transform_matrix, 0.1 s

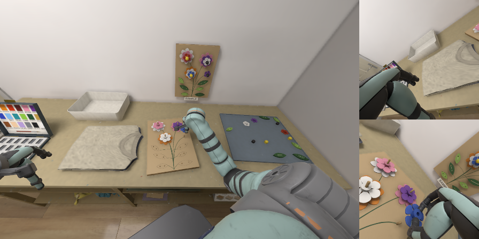R 470 -310 94, 0 -1 -100, 93 -37 0, 7, tips 14 25 91, 15 52 91, 5 37 54. L 419 206 253, 0 0 -100, -100 0 0, 81, tips 13 10 103, 18 -89 104, 3 -90 105. Base. Head -30 40. Camera 114 -43 606, 60 -38 -70, -50 -87 5
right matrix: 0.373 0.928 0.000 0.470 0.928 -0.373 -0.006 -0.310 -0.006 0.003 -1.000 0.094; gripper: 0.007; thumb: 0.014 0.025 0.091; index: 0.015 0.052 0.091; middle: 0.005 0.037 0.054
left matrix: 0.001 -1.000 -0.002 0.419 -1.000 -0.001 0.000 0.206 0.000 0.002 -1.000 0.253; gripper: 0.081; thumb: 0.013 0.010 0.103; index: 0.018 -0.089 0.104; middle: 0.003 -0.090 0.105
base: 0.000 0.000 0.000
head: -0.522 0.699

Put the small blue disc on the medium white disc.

right matrix: 0.348 0.937 0.004 0.491 0.937 -0.348 0.001 -0.260 0.002 0.003 -1.000 0.094; gripper: 0.000; thumb: 0.015 0.028 0.089; index: 0.016 0.048 0.090; middle: 0.005 0.037 0.055
left matrix: 0.000 -1.000 -0.003 0.419 -1.000 0.000 0.000 0.206 0.000 0.003 -1.000 0.253
